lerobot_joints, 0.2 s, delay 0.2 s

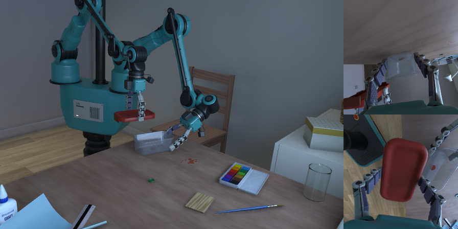R joints -61 44 125 0 90 102, 333 361 107, 1 0 -100, 65 76 1, 95. L joints 69 58 160 53 107 -103, 365 520 22, 61 -55 -58, 67 74 0, 75. Torso joints 98. Camera 1529 848 543, -92 -25 -31, -28 96 7
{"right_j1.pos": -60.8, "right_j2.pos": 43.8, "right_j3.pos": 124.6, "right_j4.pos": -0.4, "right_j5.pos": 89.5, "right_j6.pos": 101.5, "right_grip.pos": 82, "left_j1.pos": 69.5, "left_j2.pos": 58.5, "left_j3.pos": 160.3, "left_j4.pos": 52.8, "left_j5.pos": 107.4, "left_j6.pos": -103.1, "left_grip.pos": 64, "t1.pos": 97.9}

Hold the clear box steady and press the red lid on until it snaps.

{"right_j1.pos": -60.0, "right_j2.pos": 57.8, "right_j3.pos": 111.0, "right_j4.pos": 0.2, "right_j5.pos": 89.7, "right_j6.pos": 101.8, "right_grip.pos": 74, "left_j1.pos": 69.5, "left_j2.pos": 58.5, "left_j3.pos": 160.3, "left_j4.pos": 52.8, "left_j5.pos": 107.4, "left_j6.pos": -103.0, "left_grip.pos": 61, "t1.pos": 97.9}
